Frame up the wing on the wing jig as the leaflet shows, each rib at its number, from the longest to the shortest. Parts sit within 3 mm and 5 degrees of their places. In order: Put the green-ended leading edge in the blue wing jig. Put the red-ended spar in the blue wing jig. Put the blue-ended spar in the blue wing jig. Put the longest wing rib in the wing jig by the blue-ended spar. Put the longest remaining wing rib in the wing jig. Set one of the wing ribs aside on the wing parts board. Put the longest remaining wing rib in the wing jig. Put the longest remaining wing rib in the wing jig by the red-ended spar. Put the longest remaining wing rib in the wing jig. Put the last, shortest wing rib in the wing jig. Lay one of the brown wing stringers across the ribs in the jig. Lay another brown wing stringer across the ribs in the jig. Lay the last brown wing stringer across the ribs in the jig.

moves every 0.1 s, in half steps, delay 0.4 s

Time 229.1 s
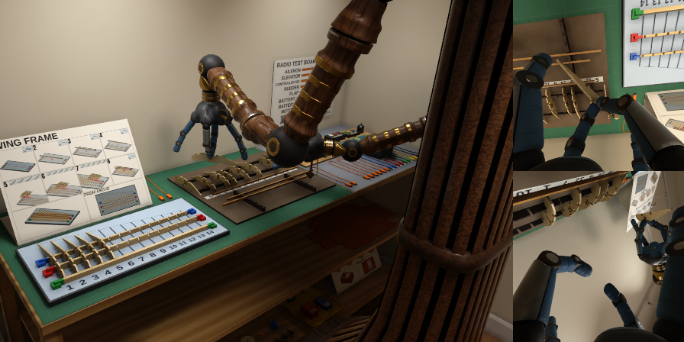C524 R522635639401496512500404470037t500471663i646500657m500528663r354500658e684588622 L464633594500600501494501400000t500508677i615500677m500491678r382500676e525595514

L466502450500446500500
L468502450500446500500e497502486
L468504450500446500500
L468504448500446500500
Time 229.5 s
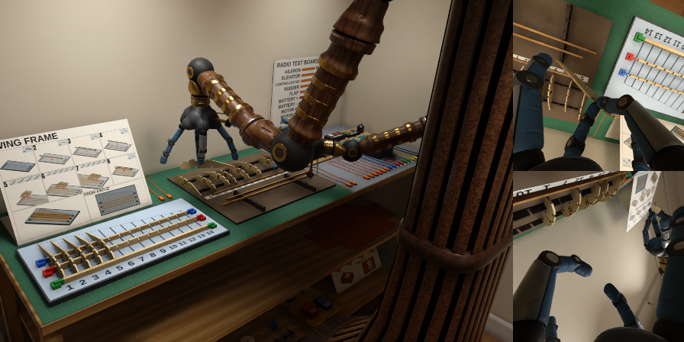C524 R522635639401496512500404470037t500471663i646500657m500528663r354500658e684588622 L457634583500600500537500407000t500508677i615500677m500491678r382500676e527596512

L468504448498446500500
L466502448498446500500
L466502448500446500500
L466504446500446502500
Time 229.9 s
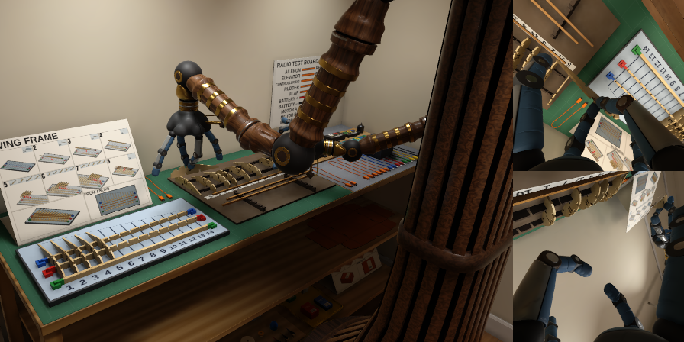C524 R522635639401496512500404470037t500471663i646500657m500528663r354500658e684588622 L450635572500600501572500430000t500508677i615500677m500491678r382500676e527596509

L465504444498446502500
L465504442500446500500
L463502443500446500500
L462504441500444500500
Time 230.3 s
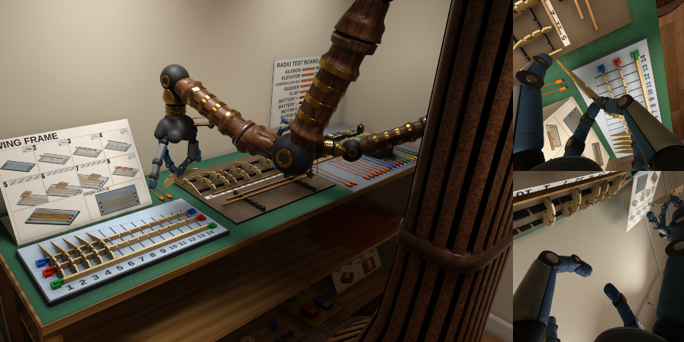C524 R522635639401496512500404470037t500471663i646500657m500528663r354500658e684588622 L442636560500600501594500466000t500508677i615500677m500491678r382500676e527596507

L461504437498444500500
L459504433498446500500
L454504430500446502500
L450504423500446502500
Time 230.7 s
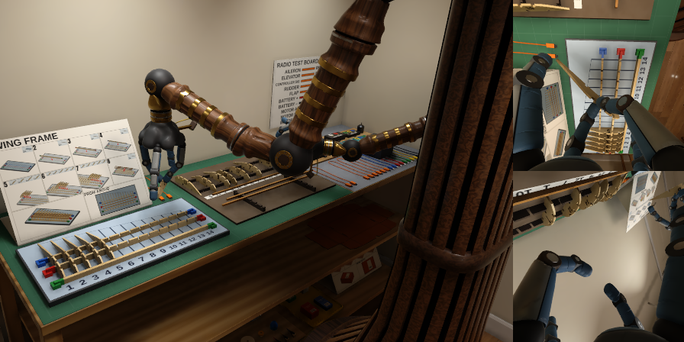C524 R522635639401496512500404470037t500471663i646500657m500528663r354500658e684588622 L433637547500600500600500508000t500508677i615500677m500491678r382500676e525596506

L447506416500448500500
L441514407498458500500e461484480
L438524405498470502500e459482474
L453548426500484502500
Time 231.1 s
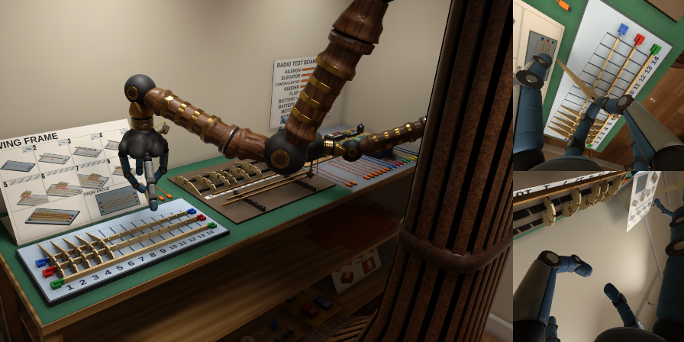C524 R522635639401496512500404470037t500471663i646500657m500528663r354500658e684588622 L423639532500600500587500549000t500508677i615500677m500491678r382500676e520594504

L474568455
L489566480
L499548496
L505526503
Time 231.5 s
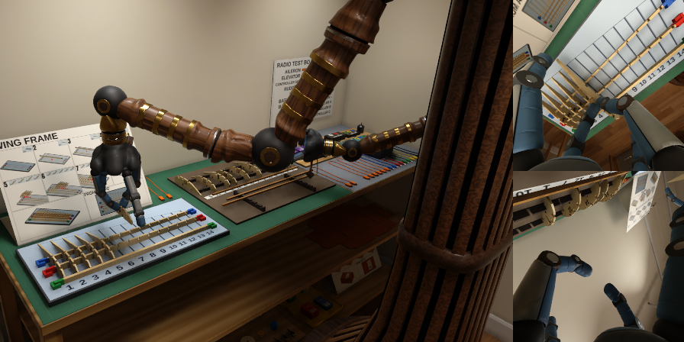C524 R522635639401497512500405470037t500471663i646500657m500528663r354500658e684588622 L410645513501600500573499569000t500508677i615500677m500491678r382500676e512591500

hold
hold
hold
hold
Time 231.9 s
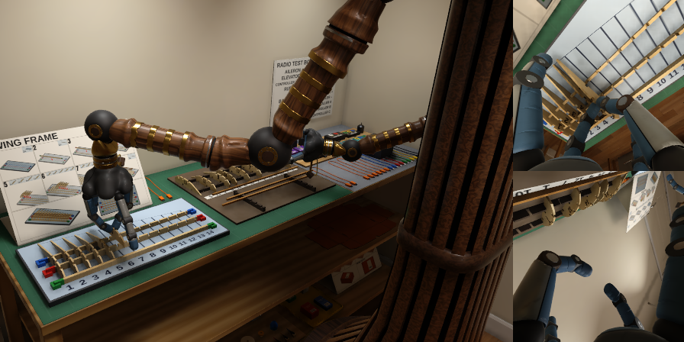C524 R522635639401497512500404470037t500471663i646500657m500528663r354500658e684588622 L409657510500600500573500568000t500508677i615500677m500491678r382500676e512591499

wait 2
L504496501
hold
Lm499542463r502500500
hold
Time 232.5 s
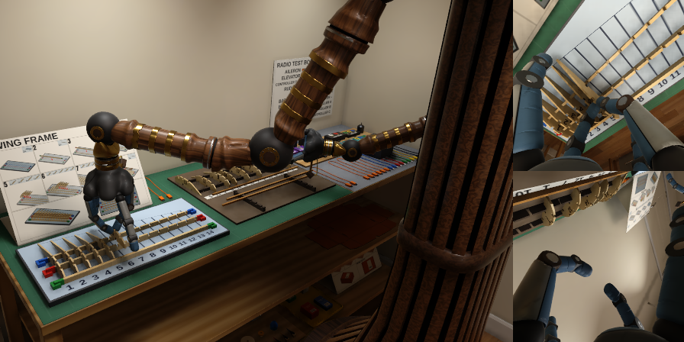C524 R522635639401496512500405470037t500471663i646500657m500528663r354500658e684588622 L409657510500600500573500568000t500508677i615500677m500491678r382500676e512591499

hold
L502502500
L502506500
L502504500
L502500500
hold
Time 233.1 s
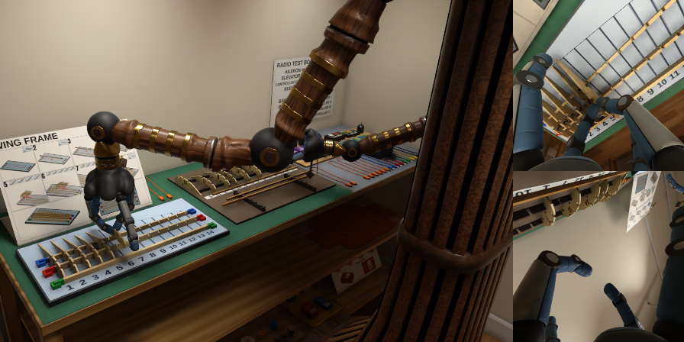C524 R522635639401496512500405470037t500471663i646500657m500528663r354500658e684588622 L409657511500600500573500568000t500508677i615500677m500491678r384500676e513591499

hold
L502506502499502504500
L502514502498504509500
L504516501
L504514501499500504500
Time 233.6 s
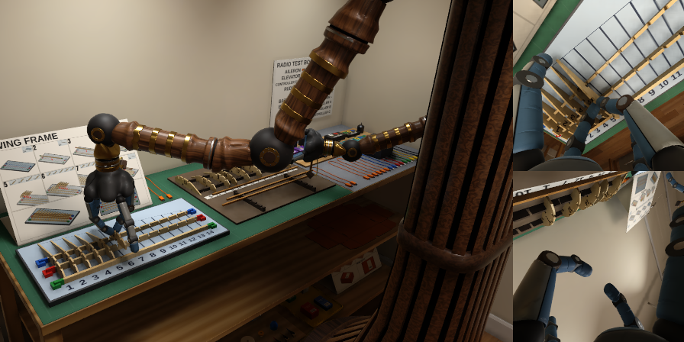C524 R522635639401496512500405470037t500471663i646500657m500528663r354500658e684588622 L409658511500600500573500568000t500508677i615500677m500491678r384500676e513591499

L502510500
L502506500
L500504502
hold
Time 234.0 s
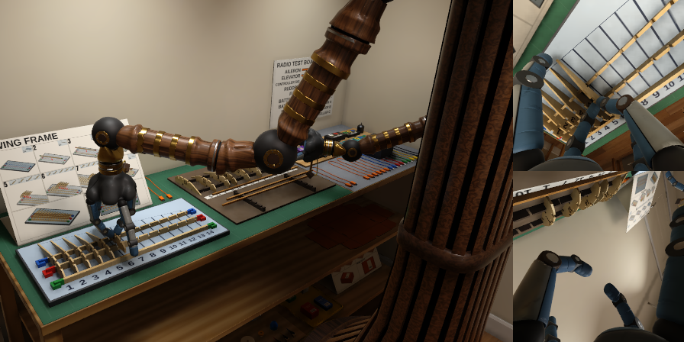C524 R522635639401496512500405470037t500471663i646500657m500528663r354500658e684588622 L409661511496600499574503567000t500508677i615500677m500491678r384500676e515592500

L502500498
L501504496
L502504498
L502504502
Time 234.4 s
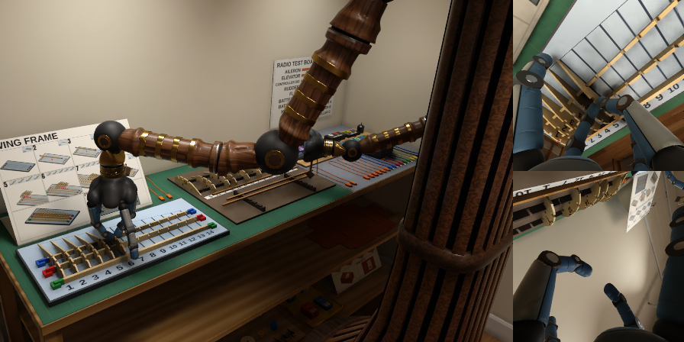C524 R522635639401496512500405470037t500471663i646500657m500528663r354500658e684588622 L409663511495600499574504567000t500508677i615500677m500491678r384500676e516592500

L502506502
L500508502
hold
L502498500
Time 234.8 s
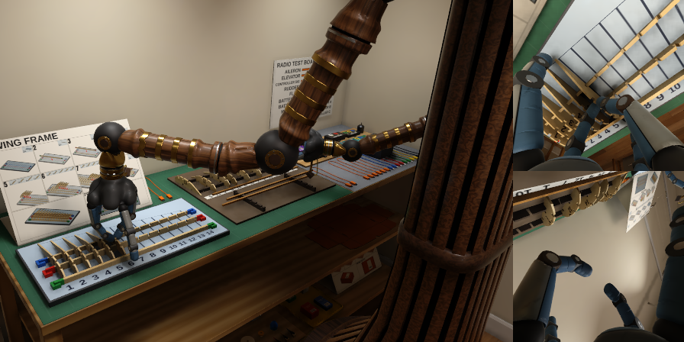C524 R522635639401496512500405470037t500471663i646500657m500528663r354500658e684588622 L409664511495600499574504567000t500508677i615500677m500491678r384500676e516592499

hold
L502498500
hold
hold
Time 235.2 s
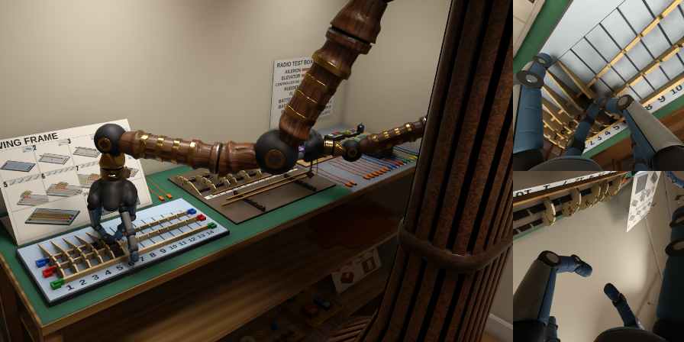C524 R522635639401496512500404470037t500471663i646500657m500528663r354500658e684588622 L409665511495600499574504567000t500508677i615500677m500491678r384500676e516592500

R507490505
R514480509
R522468516
R528458523
R535444529
R540436534
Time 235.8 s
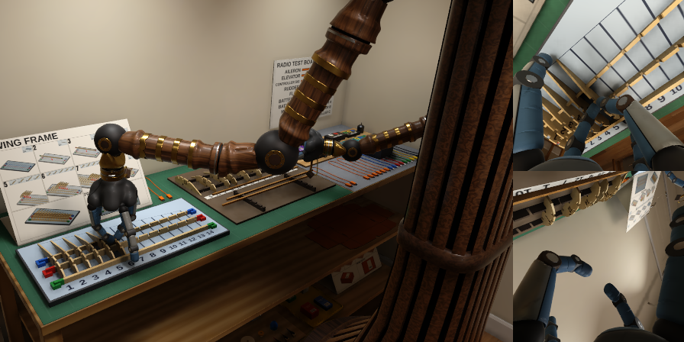C524 R523634640401497513500405470037t500471663i646500657m500528663r354500658e685587623 L409665511495600499574504567000t500508677i615500677m500491678r384500676e516592500

R540438534
R537444529e539466526
R528456523e528472523
R520468516e518482515
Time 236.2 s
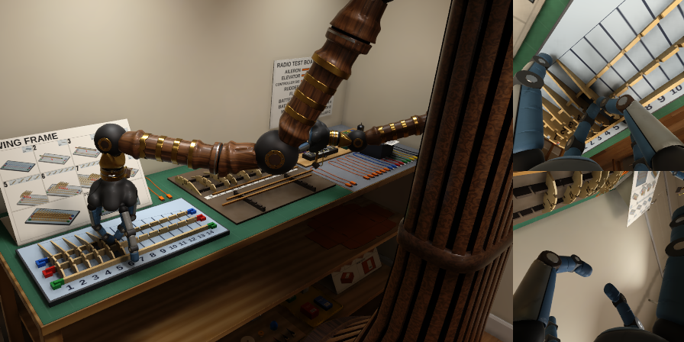C524 R529623646401497513499404470037t500471663i646500657m500528663r354500658e695581626 L409665511495600499574504567000t500508677i615500677m500491678r384500676e516592500

R512480508e508490508
R507490503e501494506
R504496501e499498504 Lt500473479m499543462r501500501
Re497500503
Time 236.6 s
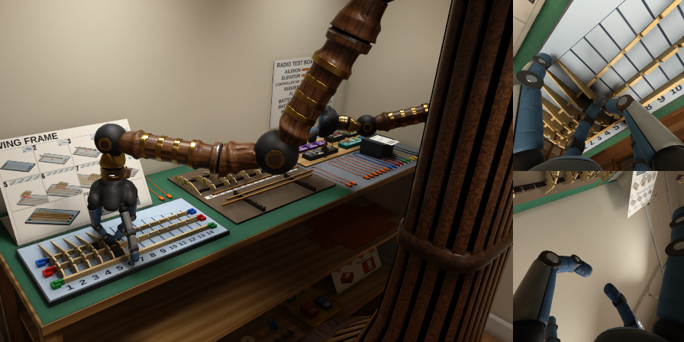C524 R536613652401497512499404471037t500471663i646500657m500528663r354500658e702575630 L409665511495600499574504567000t500508677i615500677m500491678r384500676e516592500

hold
hold
hold
hold
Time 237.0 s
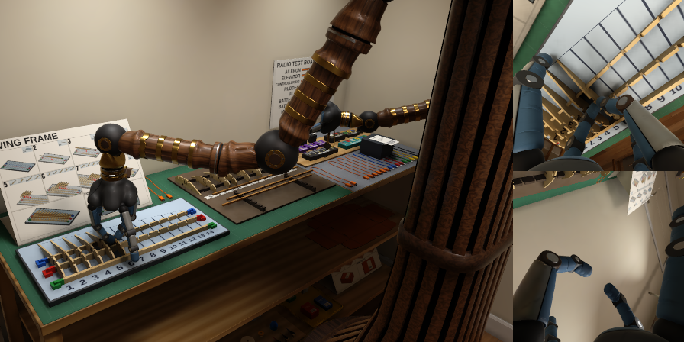C524 R537611653401497512500404470037t500471663i646500657m500528663r354500658e703575630 L409665511495600499574504567000t500508677i615500677m500491678r384500677e516592500

R502498500
hold
R504498499
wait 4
R502500500
R502500502
R504502501500502500500
R506504501
R506504501502502498500
R507504505502504498500
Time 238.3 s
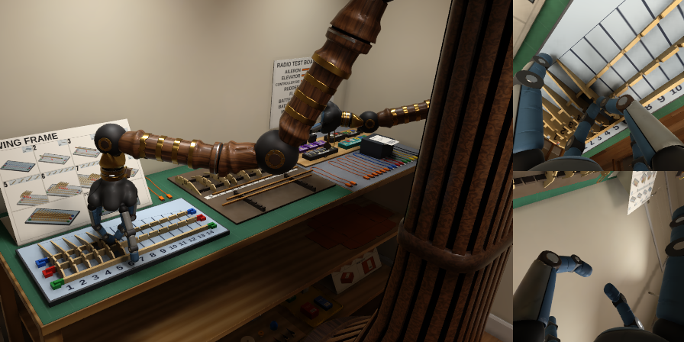C524 R537611653401496512500404470037t500471663i646500657m500528663r354500658e703574630 L409665511495600499574504567000t500508677i615500677m500491678r385500677e516592500

R507506505502504498500
R509508504501504496500
R509508504499506496500
R511508506499506496500
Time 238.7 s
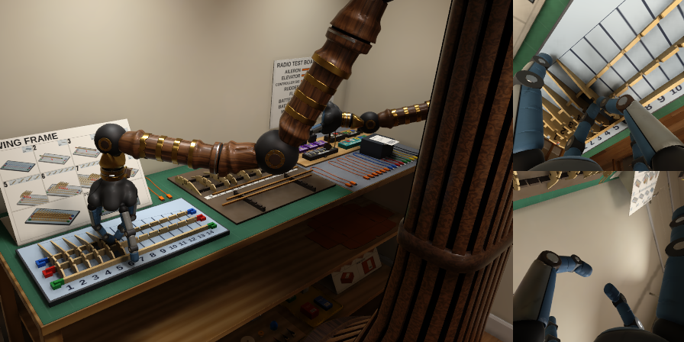C524 R539612654401498515498405470037t500471663i646500657m500528663r354500658e704575628 L409665511495600499574504567000t500508677i615500677m500491678r385500677e516592500

R511510506501506496500
R511510506501506496500
R511512506501506496500
R512512508501506494500
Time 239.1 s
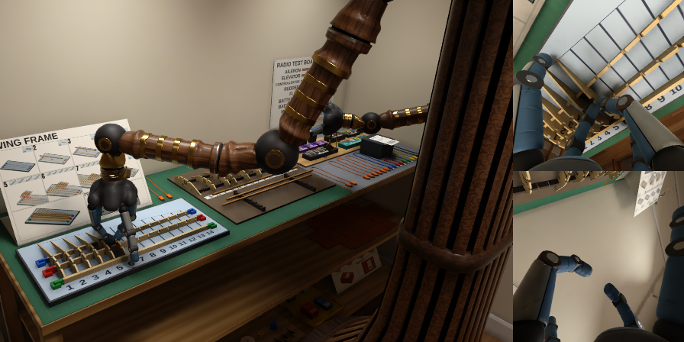C524 R540614655402501518494405470037t500471663i646500657m500528663r354500658e705577623 L409665511495600499574504567000t500508677i615500677m500491678r385500677e516592500

R512512510501508494500
R512510510501508494500
R512512510503508493500
R513512512503508493500
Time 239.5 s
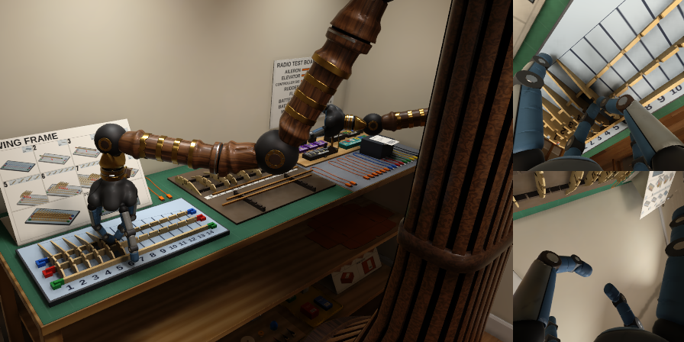C524 R543617657403504523489405469037t500471663i646500657m500528663r354500658e706579617 L409665511495600499574504567000t500508677i615500677m500491678r385500677e516592500

R513512513501508494500
R513510513501508494500
R513510513501510494500
R513510513500510492500
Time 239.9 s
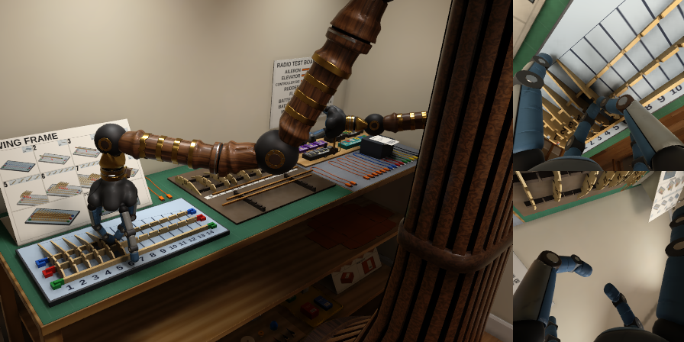C524 R545620660405509529482407469037t500471663i646500657m500528663r354500658e707582609 L409665511495600499574504567000t500508677i615500677m500491678r385500677e516592500

R512506516500510492500
R512506518502510491500
R513506520503508493500
R515506521503508493500
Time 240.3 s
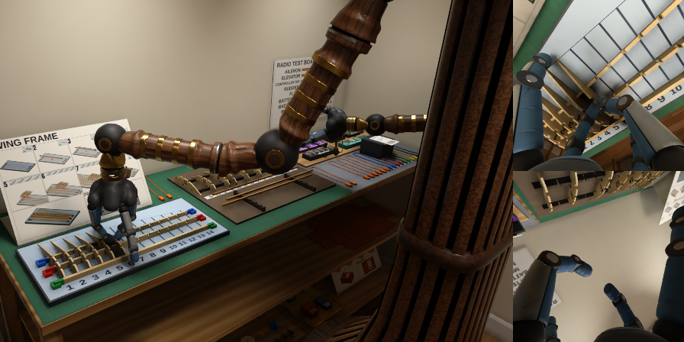C524 R548623663407513535475408470037t500471663i646500657m500528663r354500658e706586600 L409665511495600499574504567000t500508677i615500677m500491678r385500677e516592500

R513506524502510491500
R513502524502510491500
R513502524502510491500e472518455
R516502525502510489500e468518456
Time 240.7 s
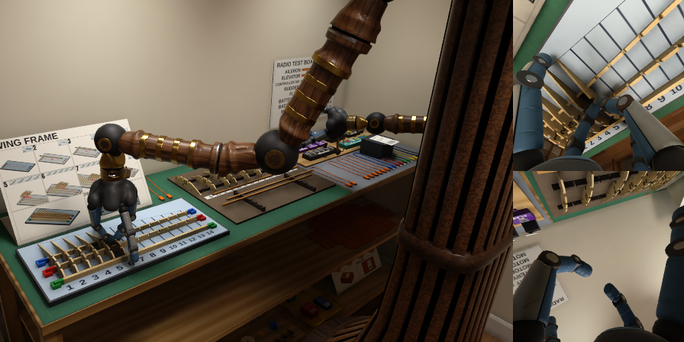C524 R550625668411518542468410470037t500471663i646500657m500528663r354500658e703588592 L409665511495600499574504567000t500508677i615500677m500491678r385500677e516592500

R516500525504508489500e469516460
R518502525504508489500e468514464
R518502527505508487500e466514467
R518502527507506484500e464514469
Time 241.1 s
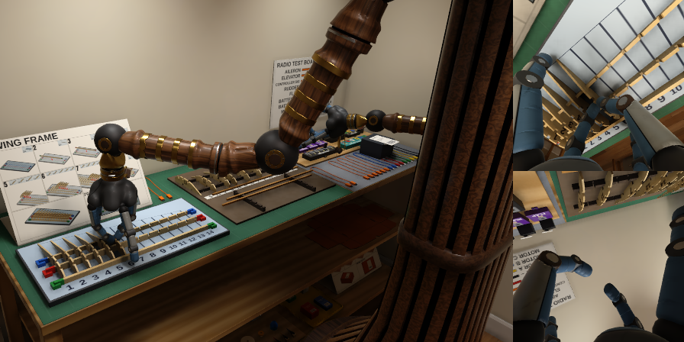C524 R553626674416524548459413472037t500471663i646500657m500528663r354500658e698592582 L409665511495600499574504567000t500508677i615500677m500491678r385500677e516592500

R521502528507506484500e465514471
R523502528507504484500e465512473
R524502527506504482500e464510475
R526502527506504482500e462510478
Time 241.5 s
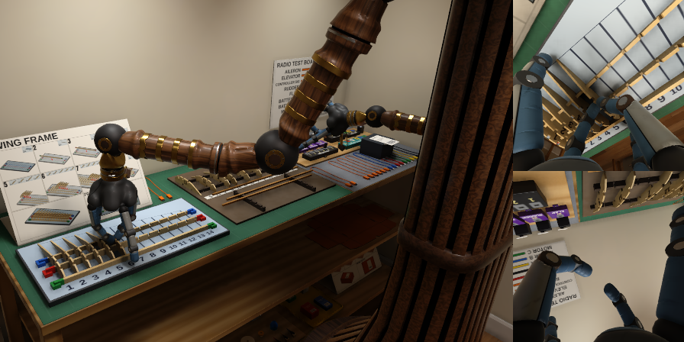C524 R557627680421530554449419470037t500471663i646500657m500528663r354500658e691595575 L409665511495600499574504567000t500508677i615500677m500491678r385500677e516592500

R529502530508504482500e463510481
R529500530508504480500e462510486
R532498532506504480500e462508488
R534496533506504480500e461508490
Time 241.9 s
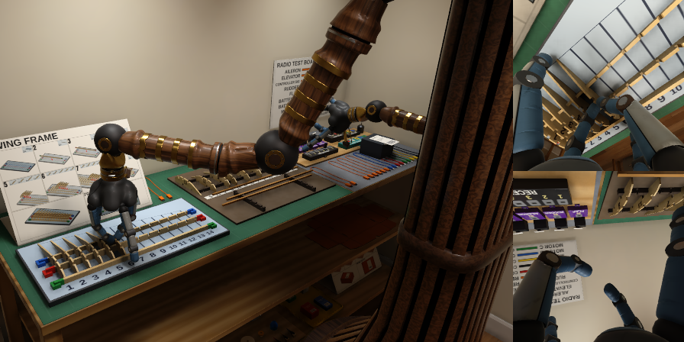C524 R562628686427537558438428468037t500471663i646500657m500528663r354500658e684597569 L409665511495600499574504567000t500508677i615500677m500491678r385500677e516592500

R536496533506504480500e461508492
R538496533506504480500e464508496
R540494534506504480500e465508498
R545494535504504481500e466506501
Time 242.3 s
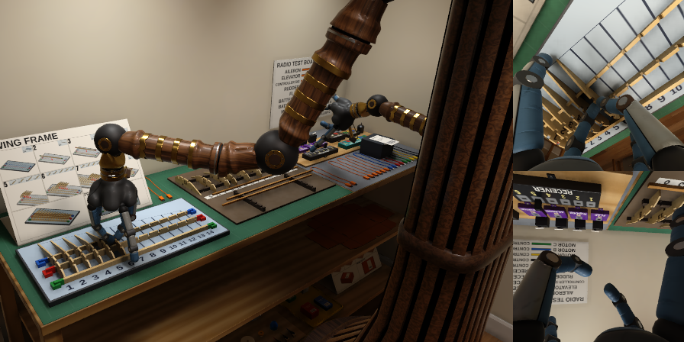C524 R569628693435544562427440466037t500471663i646500657m500528663r354500658e677599566 L409665511495600499574504567000t500508677i615500677m500491678r385500677e516592500

R544492533504504483500e466506503
R546492533504504481500e466506505
R548492532502504481500e469506509
R550490534502504481500e470504511
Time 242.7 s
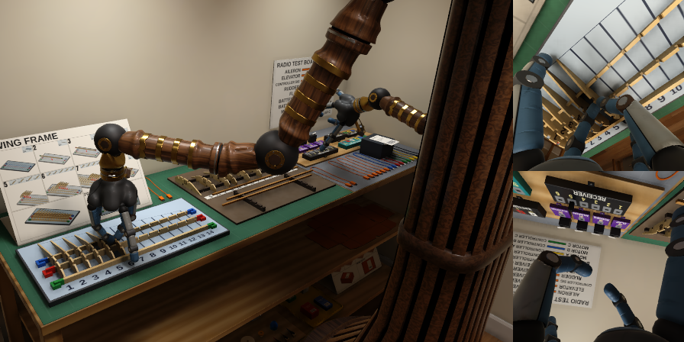C524 R577627701443550565419453465037t500471663i646500657m500528663r354500658e670600565 L409665511495600499574504567000t500508677i615500677m500491678r385500677e516592500

R552490532502504481500e472504510
R554488529502504481500e474504514
R555488527502504481500e476504513
R557488526500504484500e479502515
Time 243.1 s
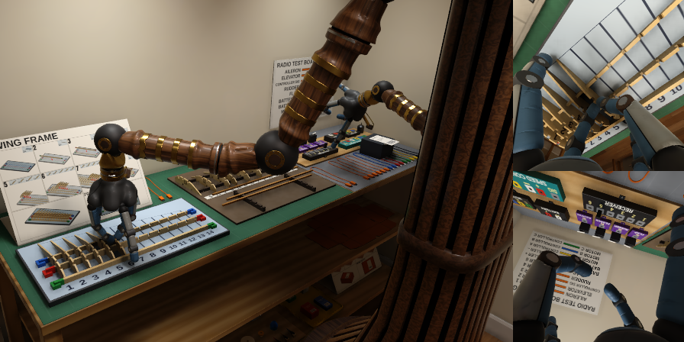C524 R588626708453556568412467466037t500471663i646500657m500528663r354500658e663601566 L409665511495600499574504567000t500508677i615500677m500491678r385500677e516592500

R557490524500504484500e479502517
R556490522500502482500e481502516
R555490519499502484500e483502518
R555488517499504484500e486502519
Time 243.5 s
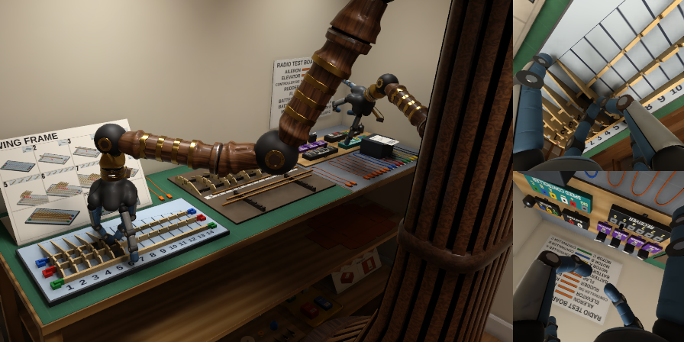C524 R600624715462561570408480468037t500471663i646500657m500528663r354500658e658602569 L409665511495600499574504567000t500508677i615500677m500491678r385500677e516592500

R556490514499504484500e487502517
R556490514499502484500e488500519
R554490513497502484500e490500519
R551490509497502486500e492500518
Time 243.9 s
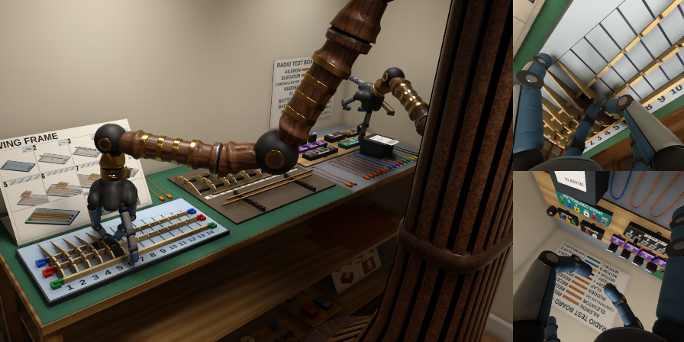C524 R612622719472566570405492470037t500471663i646500657m500528663r354500658e655602572 L409665511495600499574504567000t500508677i615500677m500491678r385500677e516592500

R551492507497502486500e493500516
R548492506497502486500e493500516 Lm500543461
R546492504497502488500e493500516
R544492503497502488500
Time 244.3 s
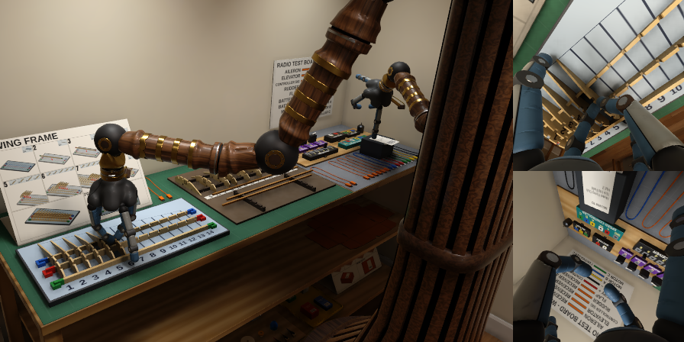C524 R624620722480570569404502471037t500471663i646500657m500528663r354500658e653602575 L409665511495600499574504567000t500508677i615500677m500491678r385500677e516592500

R541492501497502488500
R539494502496502491500
R535494500496502491500
R533494499498500492500
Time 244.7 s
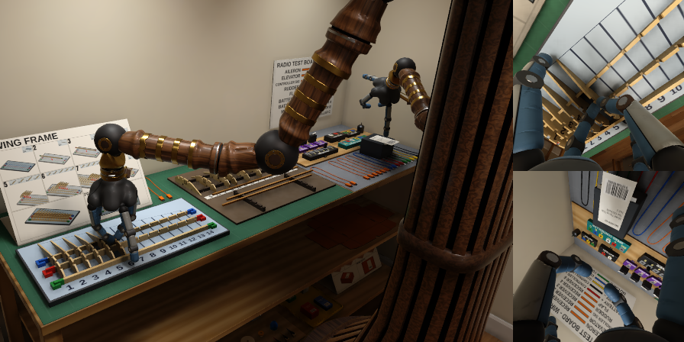C524 R634618723488573568405511472037t500471663i646500657m500528663r354500658e652602578 L409665511495600499574504567000t500508677i615500677m500491678r385500677e516592500

R531494499498500492500
R526496498497502495500
R522496499497502495500
R520498498
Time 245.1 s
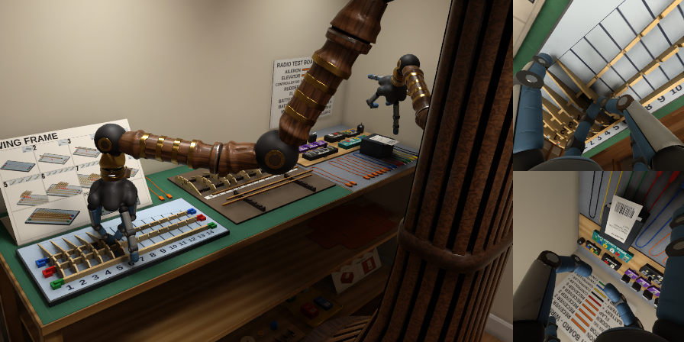C524 R642617723494575566406517472037t500471663i646500657m500528663r354500658e652602580 L409665511495600499574504567000t500508677i615500677m500491678r385500677e516592500

R518498498499500496500
R514498499499500496500
R508496500
R506498499
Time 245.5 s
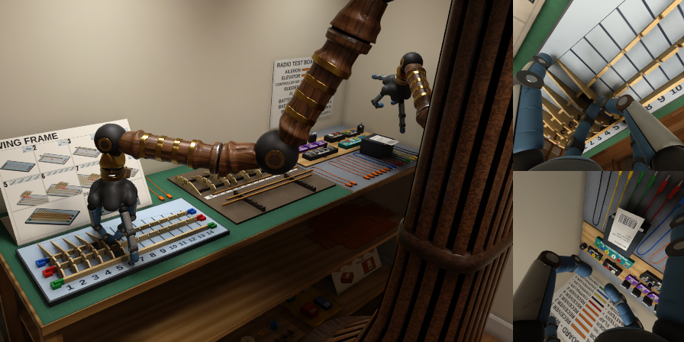C524 R647616723497576565406520472037t500471663i646500657m500528663r354500658e652602581 L409665511495600499574504567000t500508677i615500677m500491678r385500677e516592500

hold
hold
hold
Lt500486491m500524483
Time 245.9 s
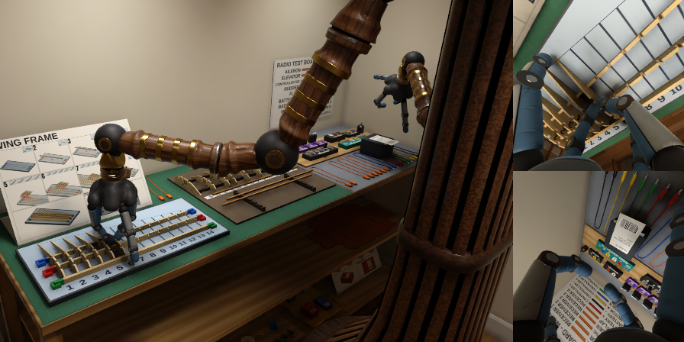C524 R649616723499576565406522472037t500471663i646500657m500528663r354500658e652602581 L409665511495600499574504567000t500508677i615500677m500491678r385500677e516592500

Lt500501500m500501500
Lm500499500
Lt500501500m500498500
Lt500501499m500498499
Lt500502499m500498499
hold
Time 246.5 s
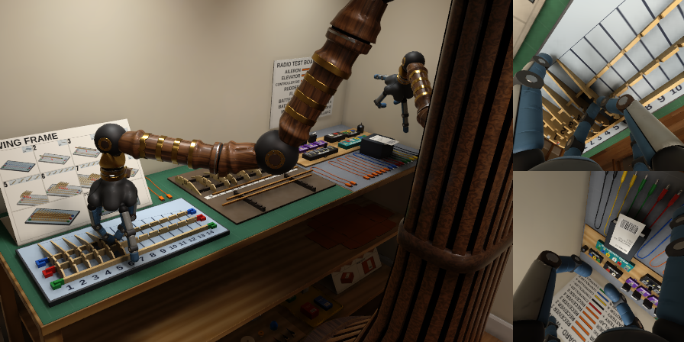C524 R649616723499576565406522472037t500471663i646500657m500528663r354500658e652602581 L409665511495600499574504567000t500510678i615500677m500491679r385500677e516592500

hold
L502496500t500501501i514500493m500498501r486500493
L502492500t500502501i517500491r481500489
L502486500t500502501i517500490r477500485
